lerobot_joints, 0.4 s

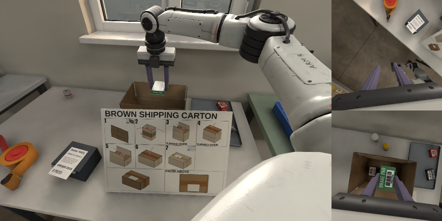R joints 105 42 -105 66 92 -87 -111, 600 -375 236, 11 -13 -98, -72 -69 1, 51. L joints 109 59 -81 110 109 -110 -124, 389 280 336, 0 0 -100, 2 -100 0, 49. Torso joints 380. Base. Head -38 40. Camera 138 -52 578, 60 -47 -65, -61 -79 0
{"right_j1.pos": 105.1, "right_j2.pos": 42.4, "right_j3.pos": -104.5, "right_j4.pos": 65.9, "right_j5.pos": 92.4, "right_j6.pos": -87.5, "right_j7.pos": -111.3, "right_grip.pos": 40, "left_j1.pos": 109.2, "left_j2.pos": 59.5, "left_j3.pos": -80.6, "left_j4.pos": 110.5, "left_j5.pos": 109.0, "left_j6.pos": -110.3, "left_j7.pos": -123.7, "left_grip.pos": 38, "t1.pos": 380.1, "forward.pos": 0.0, "left.pos": 0.0, "turn_left.pos": 0.0, "pan.pos": -37.8, "tilt.pos": 40.2}

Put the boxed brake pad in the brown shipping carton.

{"right_j1.pos": 104.3, "right_j2.pos": 40.2, "right_j3.pos": -103.8, "right_j4.pos": 64.7, "right_j5.pos": 92.4, "right_j6.pos": -87.2, "right_j7.pos": -109.6, "right_grip.pos": 31, "left_j1.pos": 109.2, "left_j2.pos": 59.5, "left_j3.pos": -80.6, "left_j4.pos": 110.5, "left_j5.pos": 109.1, "left_j6.pos": -110.2, "left_j7.pos": -123.7, "left_grip.pos": 38, "t1.pos": 380.1, "forward.pos": -0.1, "left.pos": 0.0, "turn_left.pos": 0.0, "pan.pos": -37.7, "tilt.pos": 40.2}
